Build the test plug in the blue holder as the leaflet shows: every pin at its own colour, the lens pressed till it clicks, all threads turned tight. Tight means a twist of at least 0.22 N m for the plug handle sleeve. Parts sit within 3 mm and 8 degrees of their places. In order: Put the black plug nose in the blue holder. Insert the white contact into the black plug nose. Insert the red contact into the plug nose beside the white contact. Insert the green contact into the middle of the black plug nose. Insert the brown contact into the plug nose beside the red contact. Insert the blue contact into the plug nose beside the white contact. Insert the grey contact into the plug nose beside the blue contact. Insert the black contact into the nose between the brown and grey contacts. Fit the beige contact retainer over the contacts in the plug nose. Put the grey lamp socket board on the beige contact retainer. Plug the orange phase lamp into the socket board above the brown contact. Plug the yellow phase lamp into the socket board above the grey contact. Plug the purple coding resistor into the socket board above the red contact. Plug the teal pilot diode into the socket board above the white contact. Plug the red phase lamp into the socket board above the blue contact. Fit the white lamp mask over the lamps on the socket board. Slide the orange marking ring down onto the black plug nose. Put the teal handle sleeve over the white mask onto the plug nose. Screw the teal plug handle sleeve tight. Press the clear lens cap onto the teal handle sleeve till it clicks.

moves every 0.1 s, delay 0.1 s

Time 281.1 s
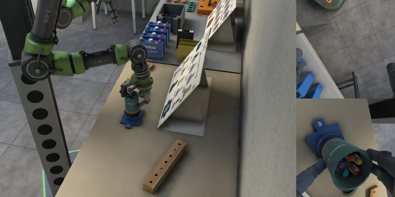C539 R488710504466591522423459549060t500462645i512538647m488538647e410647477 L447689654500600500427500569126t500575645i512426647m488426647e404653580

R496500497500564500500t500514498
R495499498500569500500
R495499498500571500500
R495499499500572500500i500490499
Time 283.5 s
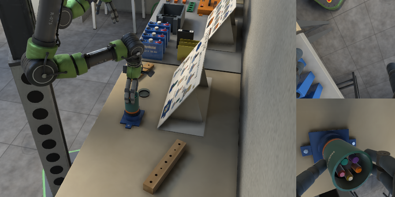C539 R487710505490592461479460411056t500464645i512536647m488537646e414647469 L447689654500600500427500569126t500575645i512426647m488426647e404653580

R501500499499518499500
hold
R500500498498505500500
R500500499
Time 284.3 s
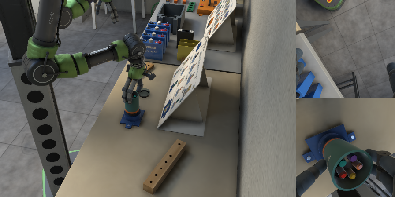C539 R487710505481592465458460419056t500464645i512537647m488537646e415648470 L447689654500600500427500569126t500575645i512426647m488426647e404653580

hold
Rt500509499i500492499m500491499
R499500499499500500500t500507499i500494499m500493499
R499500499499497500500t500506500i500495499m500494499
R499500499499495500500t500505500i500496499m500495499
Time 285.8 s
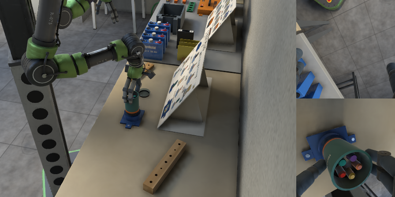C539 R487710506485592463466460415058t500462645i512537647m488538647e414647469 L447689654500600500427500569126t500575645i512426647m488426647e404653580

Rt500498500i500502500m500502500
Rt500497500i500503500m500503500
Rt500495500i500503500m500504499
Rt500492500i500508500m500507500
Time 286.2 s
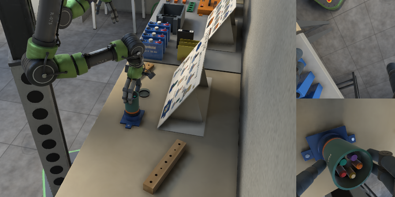C539 R487710505485591463466460415063t500460645i512540647m488540647e415647469 L447689654500600500427500569126t500575645i512426647m488426647e404653580

Rt500492500m500506500
hold
hold
R500500499
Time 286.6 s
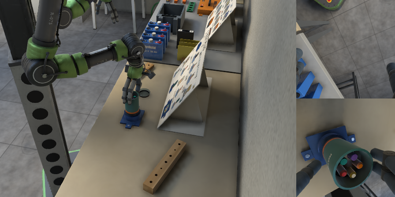C539 R487710505485591462466459415077t500452645i512547647m488546647e415647469 L447689654500600500427500569126t500575645i512426647m488426647e404653580

R500494499
R500485499
R499474500
R499467500
R500465503
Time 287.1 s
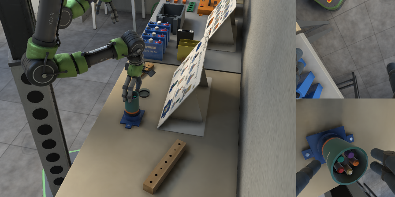C539 R487706505485591462466460415078t500452645i512547647m488547647e414647469 L447689654500600500427500569126t500575645i512426647m488426647e404653580

R503468509502500500500
R508476522505501498500
R514487539508501497500
R518500552511501495500
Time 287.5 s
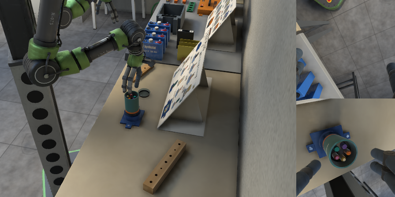C539 R488696508486592464466462414078t500452645i512547647m488547647e417648469 L447689654500600500427500569126t500575645i512426647m488426647e404653580

R519513559513501494500
R517526558515501494500
R514539553515501494500
R511548547516502494500
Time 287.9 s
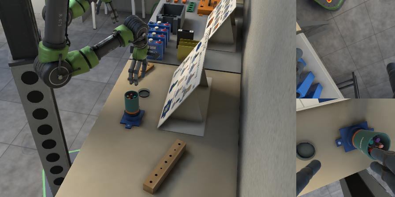C539 R495699526491597476463475411078t500452645i512547647m488547647e425651471 L447689654500600500427500569126t500575645i512426647m488426647e404653580

R508555541516502494500
R506553533514502494500
R504545526512502495500
R502532517509501496500
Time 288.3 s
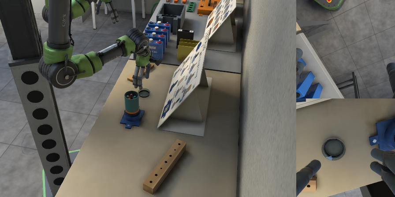C539 R498715541497600492460492409078t500452645i512547647m488547647e429652471 L447689654500600500427500569126t500575645i512426647m488426647e404653580

R501518509
hold
hold
hold
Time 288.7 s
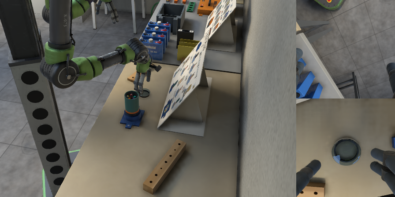C539 R499723545500600500459500409078t500452645i512547647m488547647e430652472 L447689654500600500427500569126t500575645i512426647m488426647e404653580

hold
R499510498t500505500i500495500m500495500
R499519498
R499525498m500496500
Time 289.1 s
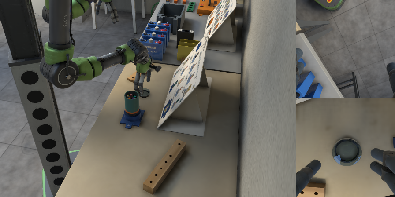C539 R499724545500600500459500409077t500452645i512547647m488546647e430652471 L447689654500600500427500569126t500575645i512426647m488426647e404653580

R500524499t500504500m500498500
R500517499t500501500i500500499m500500499
Ri500499500m500499500
hold
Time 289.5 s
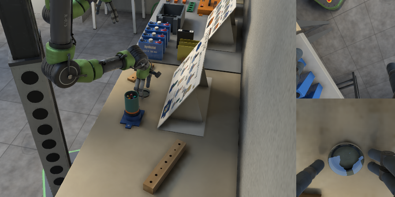C539 R499731545500600500459500409067t500458645i512542647m488542647e431652473 L447689654500600500427500569126t500575645i512426647m488426647e404653580

hold
hold
Rt500504500i500496500m500496500
Rt500512500i500488500m500488500
Rt500512500i500488500m500488500
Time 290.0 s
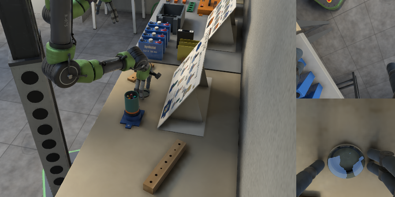C539 R499732545500600500459500409064t500459645i512540647m488540647e431652473 L447689654500600500427500569126t500575645i512426647m488426647e404653580

Rt500501500i500499500m500499500
Rt500504499i500498499m500498499
Rt500509498i500494499m500494499
R499498500t500514497i500490498m500490498
R499491500m500490498
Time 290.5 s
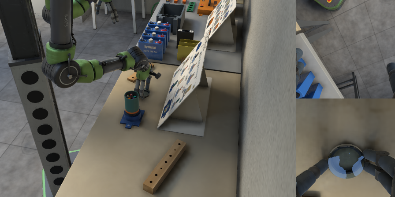C539 R499732545500600500459500409052t500466645i512535647m488535647e431652473 L447689654500600500427500569126t500575645i512426647m488426647e404653580

R499480499500501500500t500513498i500489498m500488498
R498466494500503500500
R495455487499506500500
R492446479499509500500
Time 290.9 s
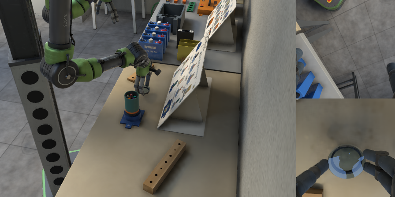C539 R499725544500600500458500409051t500466645i512534646m488534646e430652472 L447689654500600500427500569126t500575645i512426647m488426647e404653580

R489441473499512500500
R487440467499514501500
R486442462498515501500
R485450454498516501500
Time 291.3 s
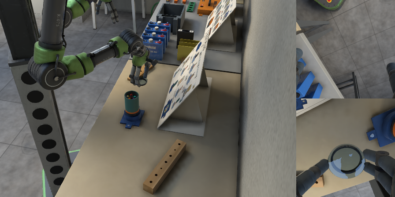C539 R495707535500600499446499416051t500466645i512534646m488534646e422649466 L447689654500600500427500569126t500575645i512426647m488426647e404653580

R484460447499516500500
R483475440500516500500
R484488438501515499500
R486498445501513499500
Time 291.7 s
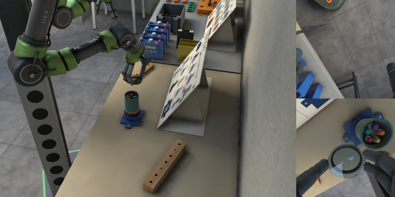C539 R491695518499600499432499427051t500466645i512534646m488534646e407642462 L447689654500600500427500569126t500575645i512426647m488426647e404653580

R489503457500510499500
R493503474500506499500
hold
R499501495
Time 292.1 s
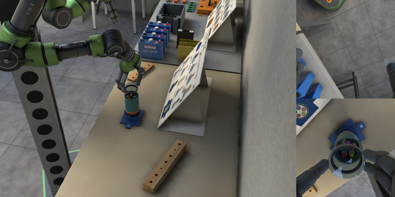C539 R487695505500600500425500434051t500466645i512534646m488534646e391635473 L447689654500600500427500569126t500575645i512426647m488426647e404653580

hold
hold
hold
R500503499t500520495i500484497m500483497
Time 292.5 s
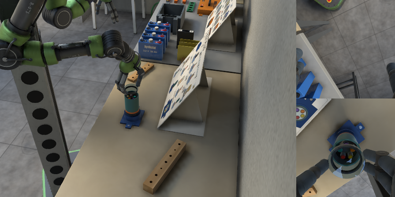C539 R487695504500600500424500435051t500466645i512534646m488534646e389635475 L447689654500600500427500569126t500575645i512426647m488426647e404653580

R500506499t500525492i500479495m500479495
R501510499t500526492m500478495
R500511499i500478495
R500512499
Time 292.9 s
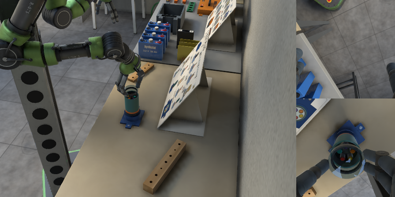C539 R487697504500600500424500435050t500467645i512534646m488534646e390635475 L447689654500600500427500569126t500575645i512426647m488426647e404653580

R500511500
R500510500
R500509500
R500508500
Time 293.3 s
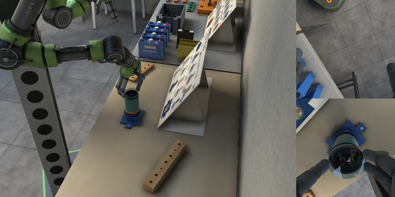C539 R487701504500600500424500435050t500467645i512534646m488534646e390635475 L447689654500600500427500569126t500575645i512426647m488426647e404653580

R500509500
R499510499
R499511499
hold
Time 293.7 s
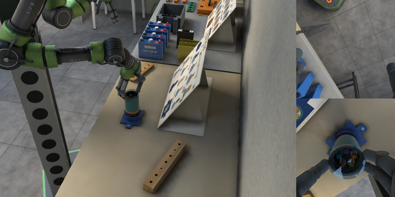C539 R487702504500600500424500435050t500467645i512534646m488534646e390635475 L447689654500600500427500569126t500575645i512426647m488426647e404653580

R499510499
hold
hold
hold
hold
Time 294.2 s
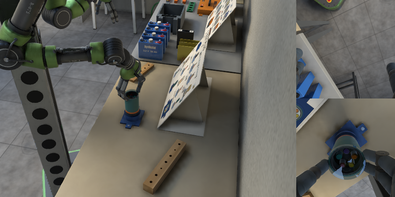C539 R487703504500600500424500435049t500467644i512534646m488534646e390635476 L447689654500600500427500569126t500575645i512426647m488426647e404653580

hold
R499505499t500513497i500489498m500489498
R499502499t500501500i500499500m500499500
R499501499t500499500i500501500m500501500
R500499499t500498500i500503500m500503500
R500491499t500497500i500504500m500504500
R500479500t500492500i500508500m500508500
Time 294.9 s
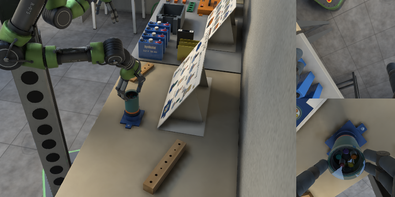C539 R487703504500600500424500435054t500464644i512535646m488536646e390635476 L447689654500600500427500569126t500575645i512426647m488426647e404653580

R504466502t500483500i500514500m500514500
R510458505t500486501
R517459507i500508500m500508500
R521466508t500498500
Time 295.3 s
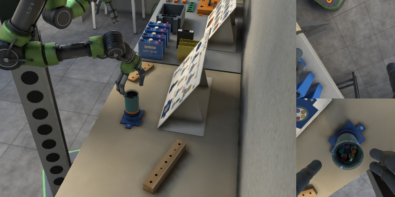C539 R488694505500600500424500435080t500451645i512547646m488547646e391636475 L447689654500600500427500569126t500575645i512426647m488426647e404653580

R517478506
hold
hold
hold
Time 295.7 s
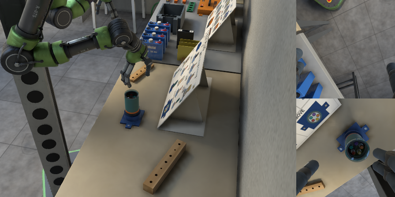C539 R494685507500600500424500435084t500449645i512550646m488550646e397640475 L447689654500600500427500569126t500575645i512426647m488426647e404653580

hold
R499500500
hold
hold
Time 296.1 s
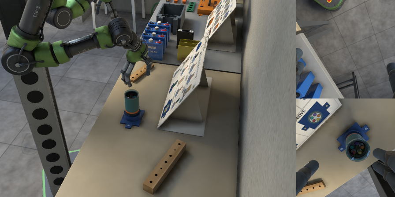C539 R494685507500600500424500435084t500449645i512550646m488550646e398640475 L447689654500600500427500569126t500575645i512426647m488426647e404653580

hold
hold
hold
hold
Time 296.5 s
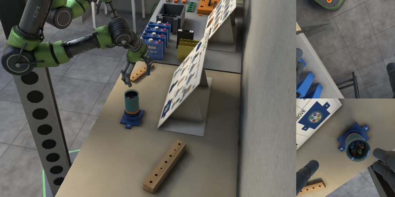C539 R494685507500600500424500435084t500449645i512550646m488550646e398640475 L447689654500600500427500569126t500575645i512426647m488426647e404653580

hold
hold
hold
hold
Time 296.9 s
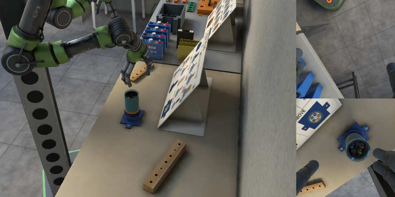C539 R494685507500600500424500435084t500449645i512550646m488550646e398640475 L447689654500600500427500569126t500575645i512426647m488426647e404653580

done
